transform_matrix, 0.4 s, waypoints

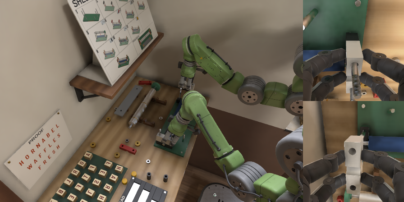R 501 -252 978, 3 -20 -98, -10 97 -20, 14, tips 19 -14 145, 18 16 146, -18 15 146, -18 -15 145. L 457 44 890, 27 11 -96, -11 99 8, 19, tips 19 17 146, 18 -17 146, -18 -17 146, -18 16 146. Base. Camera 277 571 1678, 32 -63 -71, -88 -48 2
right matrix: -0.994 -0.103 0.031 0.501 -0.107 0.975 -0.195 -0.252 -0.011 -0.198 -0.980 0.978; gripper: 0.014; thumb: 0.019 -0.014 0.145; index: 0.018 0.016 0.146; middle: -0.018 0.015 0.146; ring: -0.018 -0.015 0.145
left matrix: -0.955 -0.114 0.272 0.457 -0.087 0.990 0.111 0.044 -0.282 0.082 -0.956 0.890; gripper: 0.019; thumb: 0.019 0.017 0.146; index: 0.018 -0.017 0.146; middle: -0.018 -0.017 0.146; ring: -0.018 0.016 0.146
base: 0.000 0.000 0.000

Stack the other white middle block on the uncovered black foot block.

right matrix: -0.995 -0.102 0.020 0.498 -0.104 0.976 -0.190 -0.249 0.000 -0.191 -0.982 0.977; gripper: 0.000; thumb: 0.019 0.005 0.136; index: 0.018 -0.015 0.130; middle: -0.018 -0.017 0.129; ring: -0.018 0.015 0.131
left matrix: -0.956 -0.114 0.271 0.458 -0.086 0.990 0.111 0.044 -0.281 0.083 -0.956 0.889; gripper: 0.024; thumb: 0.019 0.020 0.146; index: 0.018 -0.020 0.146; middle: -0.018 -0.019 0.146; ring: -0.018 0.019 0.146
